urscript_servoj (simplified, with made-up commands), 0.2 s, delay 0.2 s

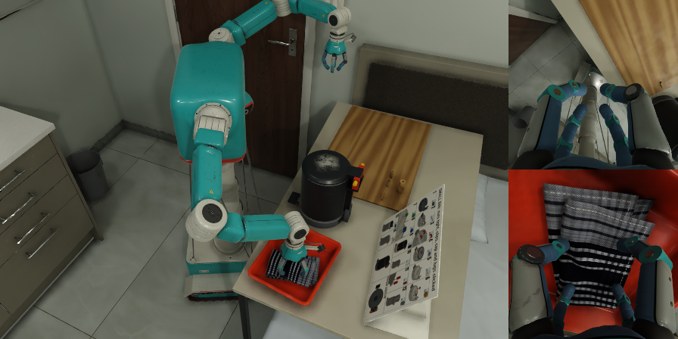R joints -13 82 -16 110 -109 66 -16, 270 -526 30, 1 0 -100, -80 -59 -1, 80, tips 0 -47 123, 46 0 123, 0 46 123, -47 0 123. L joints 101 57 -84 87 -71 90 34, 501 223 340, -1 0 -100, 96 -29 -1, 28, tips 0 21 123, 20 0 123, 0 -20 123, -20 0 123. Torso joints 496. Base. Camera 155 -1298 1239, 0 72 -70, 100 -3 -3
right: servoj([-0.2187, 1.4230, -0.2795, 1.9197, -1.8971, 1.1501, -0.2802])
right: rq_move(94)
right: set_thumb([0.000, -0.047, 0.123])
right: set_index([0.046, 0.000, 0.123])
right: set_middle([0.000, 0.046, 0.123])
right: set_ring([-0.047, 0.000, 0.123])
left: servoj([1.7602, 0.9888, -1.4587, 1.5207, -1.2381, 1.5749, 0.5872])
left: rq_move(199)
left: set_thumb([0.000, 0.021, 0.123])
left: set_index([0.020, 0.000, 0.123])
left: set_middle([0.000, -0.020, 0.123])
left: set_ring([-0.020, 0.000, 0.123])
set_torso([0.496])
set_base([0.000, 0.000, 0.0000])

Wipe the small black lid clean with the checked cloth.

right: servoj([-0.1982, 1.3805, -0.3162, 1.8827, -1.9341, 1.1387, -0.2940])
right: rq_move(93)
right: set_index([0.047, 0.000, 0.123])
right: set_middle([0.000, 0.047, 0.123])
left: servoj([1.7613, 0.9836, -1.4593, 1.5157, -1.2381, 1.5765, 0.5876])
left: set_index([0.021, 0.000, 0.124])
left: set_ring([-0.021, 0.000, 0.123])
set_base([0.000, 0.000, 0.0003])
